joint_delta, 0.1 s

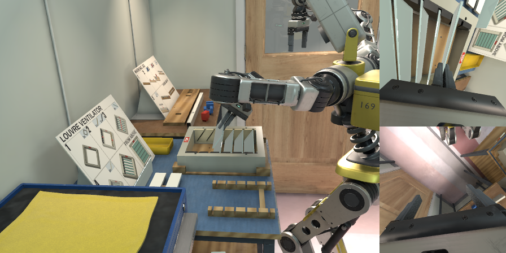R joints 141 52 -107 95 -57 111 -135, 381 -269 346, 0 0 -100, 0 100 0, 110. L joints 112 61 -113 139 63 -96 24, 382 279 125, 44 37 -82, 66 48 57, 3. Torso joints 358. Base. Camera -426 1225 609, 67 -65 -36, -71 -70 -6

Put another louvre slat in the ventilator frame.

L495501497496494503500497 B500500500
